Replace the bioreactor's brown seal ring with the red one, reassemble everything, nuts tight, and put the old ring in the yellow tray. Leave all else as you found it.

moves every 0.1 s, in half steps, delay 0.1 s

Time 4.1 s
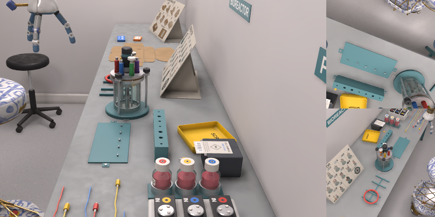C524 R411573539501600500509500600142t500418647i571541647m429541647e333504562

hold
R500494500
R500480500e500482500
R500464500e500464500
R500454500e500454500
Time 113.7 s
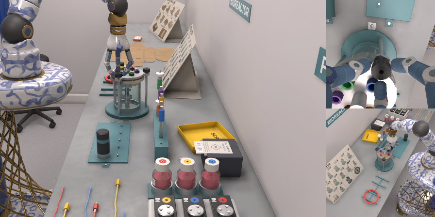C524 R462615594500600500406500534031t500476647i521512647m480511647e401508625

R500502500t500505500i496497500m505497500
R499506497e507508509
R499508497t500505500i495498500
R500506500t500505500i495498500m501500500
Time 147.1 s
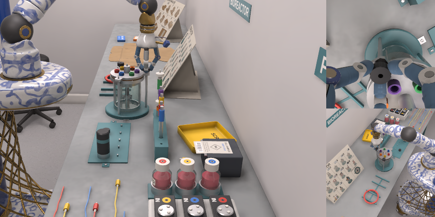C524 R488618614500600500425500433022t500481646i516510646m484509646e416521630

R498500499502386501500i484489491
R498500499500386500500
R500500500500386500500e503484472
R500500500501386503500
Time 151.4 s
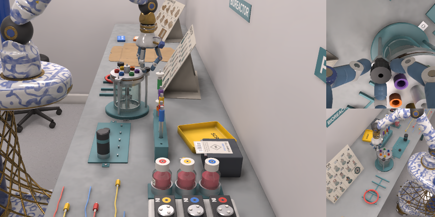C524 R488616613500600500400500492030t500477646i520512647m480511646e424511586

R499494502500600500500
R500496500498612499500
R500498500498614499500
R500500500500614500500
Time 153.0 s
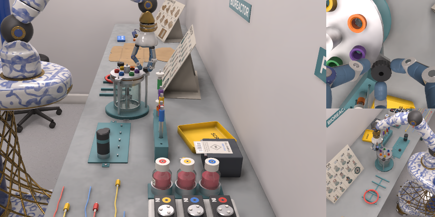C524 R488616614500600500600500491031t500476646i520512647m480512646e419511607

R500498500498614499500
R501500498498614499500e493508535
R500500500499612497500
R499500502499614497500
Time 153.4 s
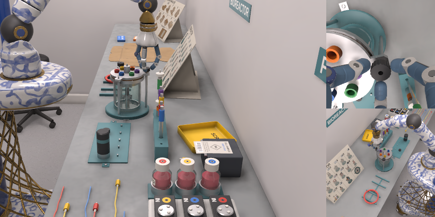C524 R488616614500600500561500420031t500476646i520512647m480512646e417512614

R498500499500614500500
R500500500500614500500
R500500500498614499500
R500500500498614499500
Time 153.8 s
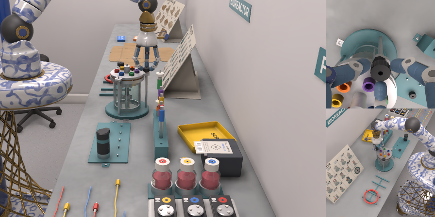C524 R488616614500600500481500402031t500476646i520512647m480512646e417515620

R500500500498614499500e496518537
R500500500498614499500
R500500500498614499500e496526542
R500500500501614498500
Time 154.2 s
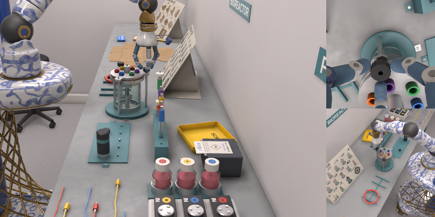C524 R488616614500600500414499449031t500476646i520512647m480512646e416519628

R500500500501610498500e496528537
R498500499500594500500
R500500500498574499500
R501498498498542499500
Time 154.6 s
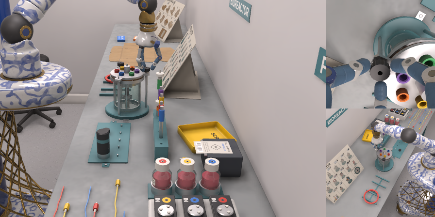C524 R488616614500600500401500516031t500476646i520512647m480512646e415524634

R500500500500514500500
R500500500
hold
Rt500502500i497498499m502499500
R500502500t500504500i495497499m504498500
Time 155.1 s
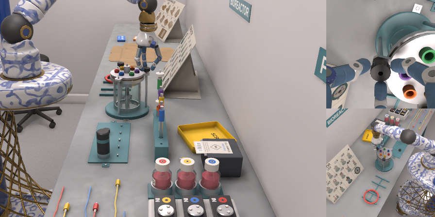C524 R488616614500600500402500522030t500476646i519512647m480512646e415524635

R500504500t500504500i496497500
R500506500t500504500i497497500m504498500
R500506500t500501500i499499500m501499500
R500506500t500505498i493496496m507496497
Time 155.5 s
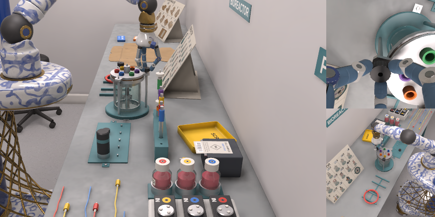C524 R488617614500600500402500522024t500480647i517510647m483510647e415524635

R500504500500496500500t500510495i487492492m513493493
R500502500499472502500t500512494i484490491m516491491
R500500500499444502500
R500500500500416500500
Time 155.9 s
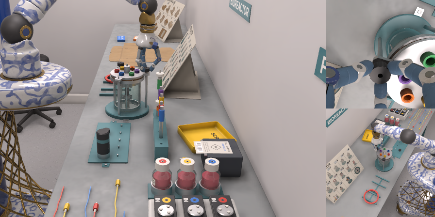C524 R488617614499600500400499501021t500481646i516510646m484510646e416523633

R500500500502396501500
R500500500502388501500
R500500500502386501500
R500500500500386500500e503482472
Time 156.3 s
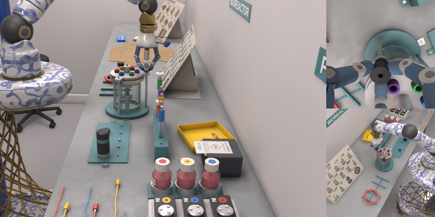C524 R488617614500600500429500430021t500481646i516510646m484510646e416518626

R500500500500386500500
R500500500502386501500
R500500500502386501500
R500500500502386501500
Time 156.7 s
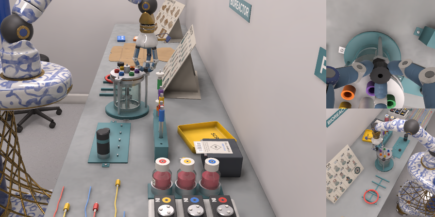C524 R488617614500600500505500400021t500481646i515510646m484510646e417515619

R500500500500388500500
R500500500500386500500
R499500502501386503500e505492475
R500500500501386503500
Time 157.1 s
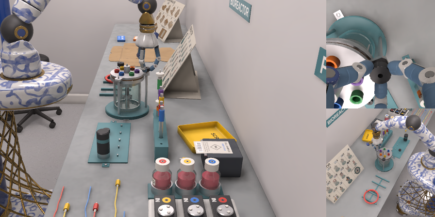C524 R488617614500600500577499437021t500481646i515510646m484510646e418512613

R500500500502386501500
R498500499502386501500
R498500499500386500500
R500500500500388500500
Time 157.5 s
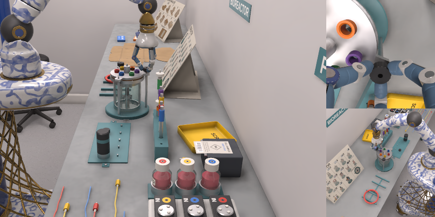C524 R488617614501600500599499515021t500481646i515510646m484510646e419511606

R500500500501386503500
R500500500501386503500
R498500499500386500500e503498479
R498500499500386500500
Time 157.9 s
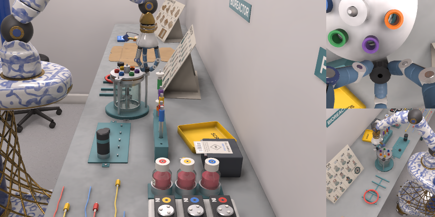C524 R488617614500600500555500583021t500481646i515510646m484510646e421510601

R500500500502386501500
R500500500502388501500
R500500500500386500500
R500500500500386500500
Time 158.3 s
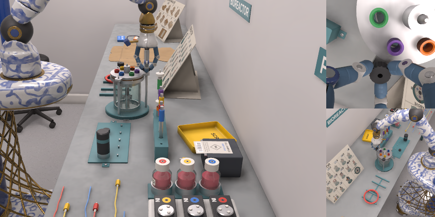C524 R488617614500600500475500597021t500481646i516509646m484510646e422510595

R500500500500386500500
R500500500500386500500
R500500500502386501500e506504478
R500498500501388503500m514491492
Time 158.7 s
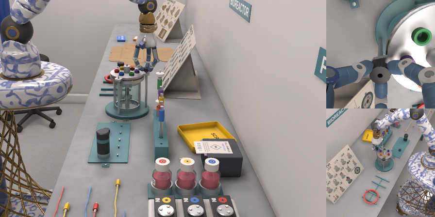C524 R488617614500600500411500546021t500481646i516509646m484510646e423511589

R500496500500390500500
R500496500500404500500
R500498500500426500500
R500500500500460500500
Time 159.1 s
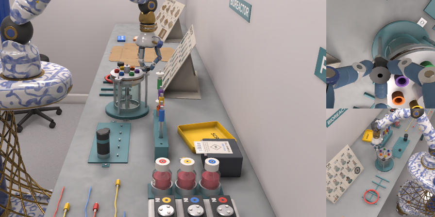C524 R488616614500600499402500478021t500481646i516509646m484510646e425512585

R500498500502486501500
R500498500i485492492m513490493
R500500500500500500500
R500500500
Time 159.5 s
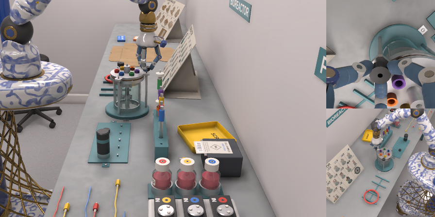C524 R488616613499600500404499472021t500481646i516509646m484509646e425512584

R500496500500502500500
R500478500500510500500
R499458495500526500500
R490440478500558500500
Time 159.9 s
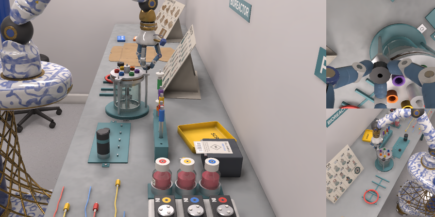C524 R488612613500600500402500481021t500481646i516509646m484509646e423510584

R479436457500590500500
R467456434498606499500
R460486420500610500500
R458514414500612500500
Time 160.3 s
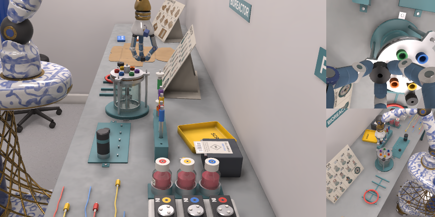C524 R482603600500600500414500550021t500481646i516509646m484509646e411503584

R460532415499610502500
R461546421499610502500
R464554425499612502500
R464558427499610502500
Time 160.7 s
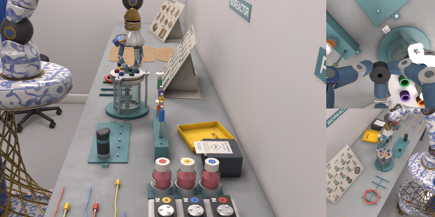C524 R474612583500600501478499598021t500481646i516509646m484509646e408501582

R463560429498610499500
R464562432498610499500
R466564433497610501500
R467566434499610502500
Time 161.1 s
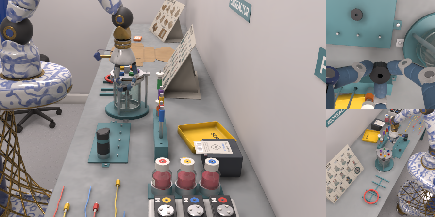C524 R467626568500600501556499583021t500481646i516509646m484509646e413503579

R469568435500612500500
R468568437498610499500
R468568437497610501500
R470570438497610501500
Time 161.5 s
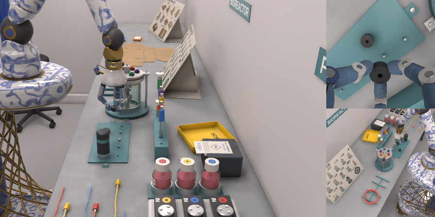C524 R460641554500600500599500515021t500481646i516509646m484509646e421510576

R471570440498610499500
R474568447498602499500
R478564459498588499500
R488550477500556500500
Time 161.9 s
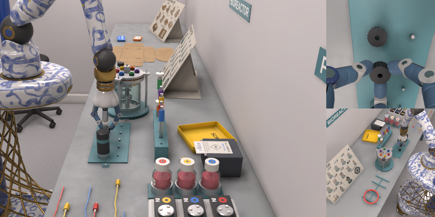C524 R455656543500600500583500444021t500481646i516509646m484509646e431520569

R497532493500524500500
R500514500
R499504502498500499500
hold
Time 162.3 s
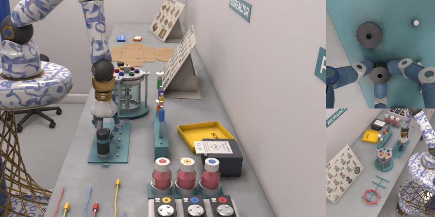C524 R455660542500600500576500435021t500481646i515509646m484509646e433523567

hold
R500500500500500500500
hold
hold
hold
